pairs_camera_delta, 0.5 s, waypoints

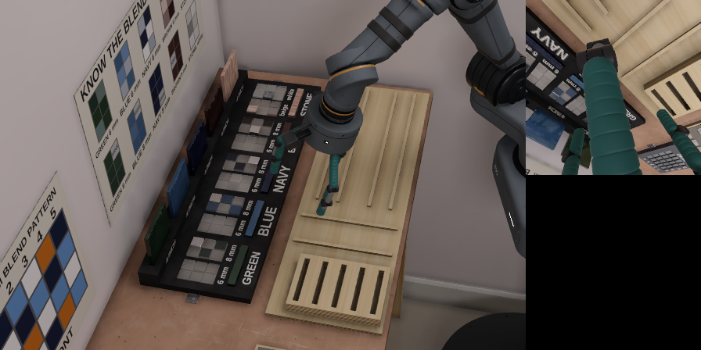R 88 17 1643, -20 65 74, 95 32 -2, 128. Base. Camera 1309, -6 -71 -70

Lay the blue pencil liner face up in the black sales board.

done
